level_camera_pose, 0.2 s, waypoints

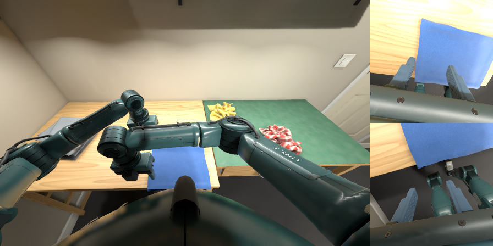R -145 450 180, 10 99 0, 99 -10 0, 53. L -159 455 355, 9 100 0, 100 -9 1, 57. Base. Head 0 45. Camera 1410, 0 71 71, 100 0 0
R464613295510599500599490500053 L460614339509600500600491501057 B500500500 E500500

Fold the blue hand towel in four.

R464612295510599501599490500053 L460614338509600500600491501057 B533513500
